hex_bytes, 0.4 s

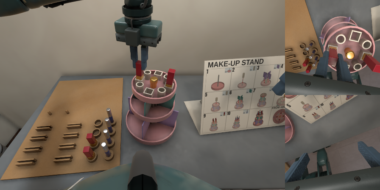R 351 179 191, 1 100 -1, 99 -1 -16, 110. L -9 210 346, 2 100 2, 93 -1 -38, 18. Base. Camera 498, 0 70 71, 100 0 0

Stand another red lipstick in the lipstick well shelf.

8008008008008008000008007FE83D800800800FF7800800800
